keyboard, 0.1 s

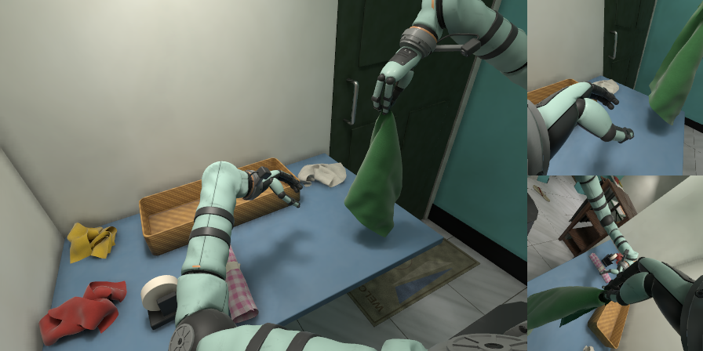R 233 225 554, -12 99 10, -85 -5 -52, 0, tips 13 33 105, 19 41 105, 4 39 105. L 45 416 525, 76 64 -12, -15 0 -99, 49, tips 12 -9 105, 18 -70 106, 4 -71 105. Base. Camera 1370, -5 56 83, 100 8 0

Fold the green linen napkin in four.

R> d1 s1 i1 q3 L> r1 w2 e1
